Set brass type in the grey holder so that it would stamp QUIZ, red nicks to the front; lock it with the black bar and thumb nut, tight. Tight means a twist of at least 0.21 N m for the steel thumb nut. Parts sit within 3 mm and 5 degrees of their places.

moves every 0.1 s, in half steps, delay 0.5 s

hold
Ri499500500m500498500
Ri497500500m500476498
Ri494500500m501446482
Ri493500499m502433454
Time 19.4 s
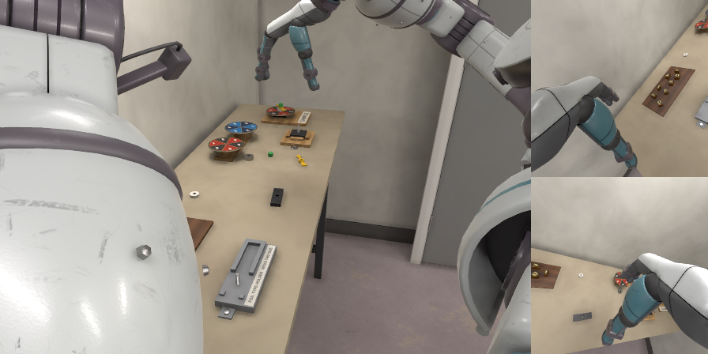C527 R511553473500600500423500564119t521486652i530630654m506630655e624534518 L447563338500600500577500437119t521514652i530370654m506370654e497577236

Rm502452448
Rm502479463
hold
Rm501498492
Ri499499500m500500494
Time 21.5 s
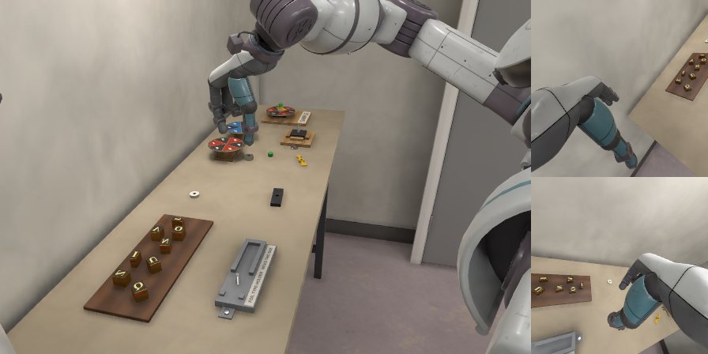C527 R482571434500600500434500575036t522517653i522594655m509554593e582530500 L424563310500600500577500437119t521514652i530370654m506370654e498589238

R435556415501510502500t500504500m500500501e424528411
R436556414501510502500t500506499i500496499m500500499e429530409
R439560415501510502500t501516497i502486497m500500496e437534411
R441564418499508503500t499500500i500501500m499500500e440536407
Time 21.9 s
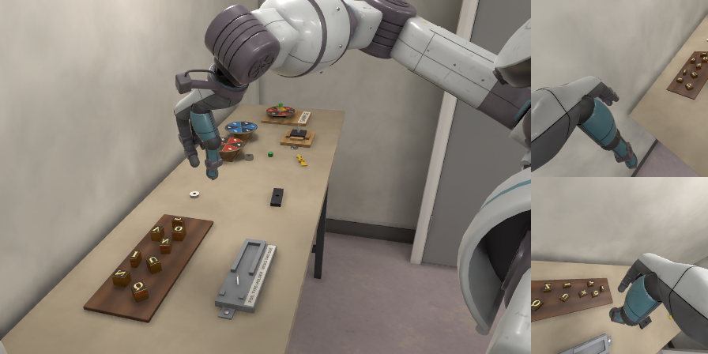C527 R468581416501600500440500580025t521525654i523587655m509554593e564527483 L423563309500600500578500437119t521514652i530370654m506370654e498589238

R447568429499508503500t500497501i499507501m500500502e447556422
R457568444499506503500e457558437
R471560463e471548459
R486546482501502502500t500499500
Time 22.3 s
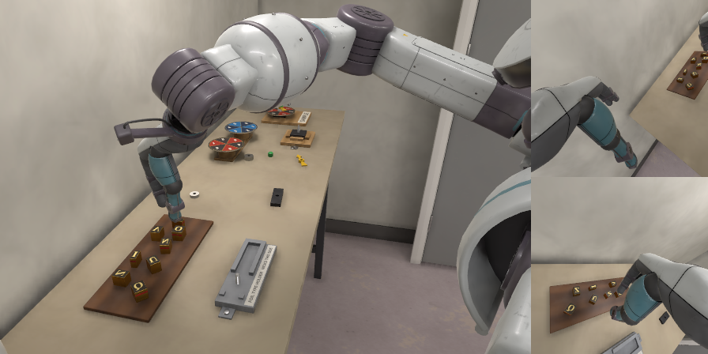C527 R455592398501600500446500584016t522531653i523581654m509554592e548532465 L423563309500600499578500437119t521514652i530370654m506370654e498589238

R497530495
hold
hold
hold
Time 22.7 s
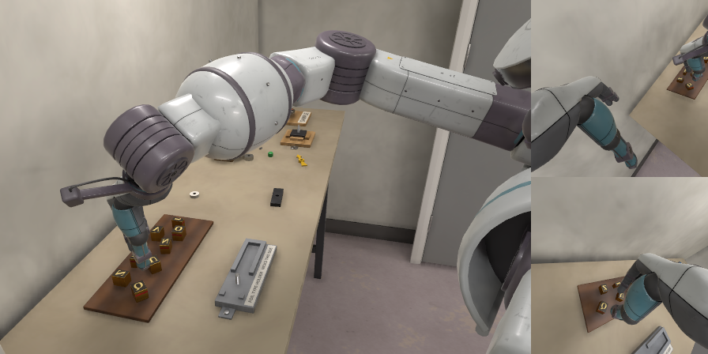C527 R445606384500600500450500587017t522532653i523584654m509554593e537542448 L423563309500600500578500437119t521514652i530370654m506370654e498589238

R500502500
R500508500
R500516500
R502522499498498501500
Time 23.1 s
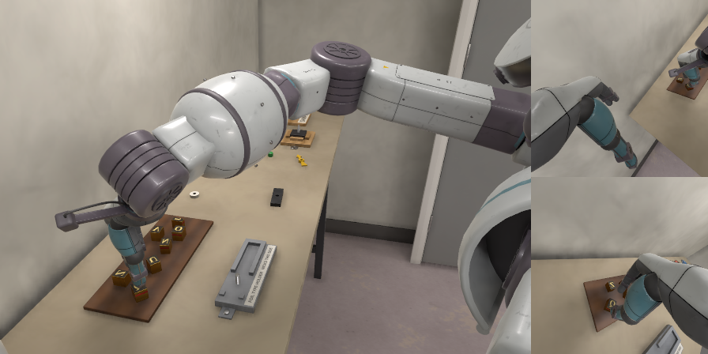C527 R444611383500600500451500587018t522531653i523585654m509554593e534547445 L423563309500600500578500437119t521514652i530370654m506370654e498589238

R502528499
R502530499500498500500
R500528500e497528504
R500522500e495536503
R500516500e499532507
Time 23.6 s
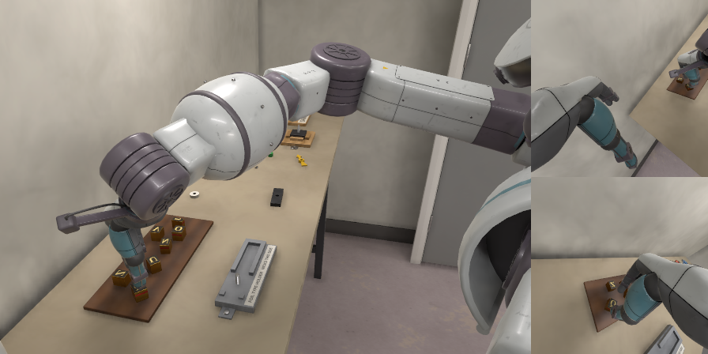C527 R444612383500600500451500587018t522531653i523585654m509554593e534548445 L423563309500600500578500437119t521514652i530370654m506370654e498589238

R498508501e499518503
hold
hold
hold
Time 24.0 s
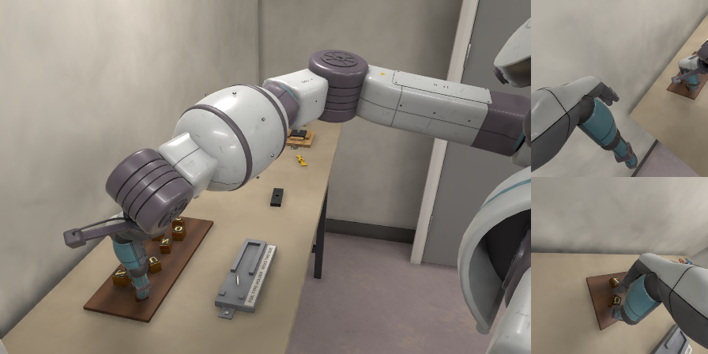C527 R444618382500600500449500586018t522531653i523585654m509554593e534552446 L423563309500600500578500437119t521514652i530370654m506370654e498589238

Rt500501500
Rt500505500i500497500
hold
Ri500496500
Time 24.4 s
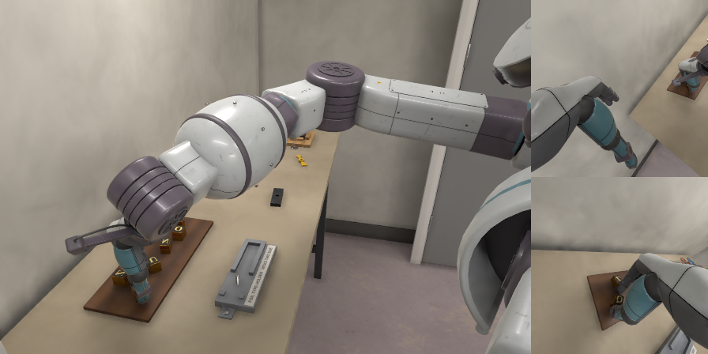C527 R444620383500600500449500586018t522531653i523585654m509554593e534556447 L423563309500600500578500437119t521514652i530370654m506370654e498589238

Rt500498500i501496500
hold
Ri500496500
Ri500496500
Ri500496500
